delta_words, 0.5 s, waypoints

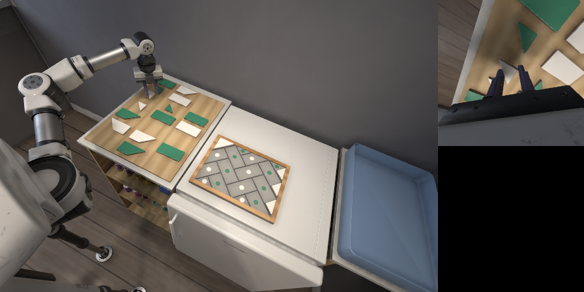R -228 638 756, 0 100 0, 94 0 33, 30. Base. Camera 1537, 10 80 60, 99 -13 0

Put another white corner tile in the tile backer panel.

R right 54 up 29 near 84 ccw 10 tipleft 1 close 10
